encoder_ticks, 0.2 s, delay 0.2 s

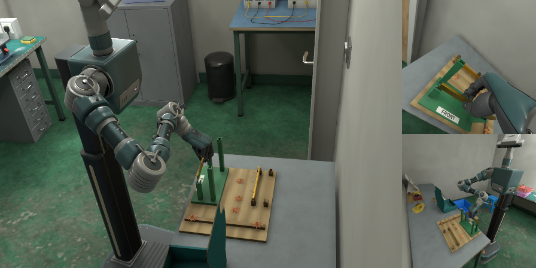R joints 61 24 -100 130 19 -97 94, 360 49 923, 1 -4 -100, 98 18 1, 1, tips 16 38 124, 24 53 126, 7 53 126, -10 43 56, -22 42 51. Torso joints 781. Base. Camera 956 -1072 1938, -38 72 -58, 91 40 -10
2742,2319,911,3522,2263,940,3114,1,16,38,124,24,53,126,7,53,126,-10,43,56,-22,42,51,781,0,0,2048

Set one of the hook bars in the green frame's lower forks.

2721,2339,907,3529,2213,967,3146,0,19,58,116,21,41,121,6,43,120,-10,42,56,-21,41,51,781,0,0,2048
